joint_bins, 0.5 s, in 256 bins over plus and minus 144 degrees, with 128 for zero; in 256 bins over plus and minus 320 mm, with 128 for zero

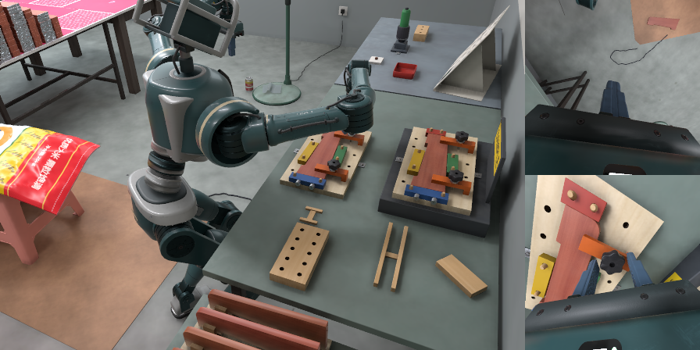R joints 99 30 -99 82 -81 87 -26, 528 -144 852, -1 0 -100, 97 -23 -1, 47. L joints 131 78 -103 111 -71 112 -134, 350 379 991, 0 0 -100, -17 99 0, 0. Torso joints 253. Base. Camera -348 -1082 1605, 39 70 -60, 86 -51 -3

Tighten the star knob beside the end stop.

127 128 130 128 126 129 73 110 128 128 128 128 128 128 128 1 128 128 128 128
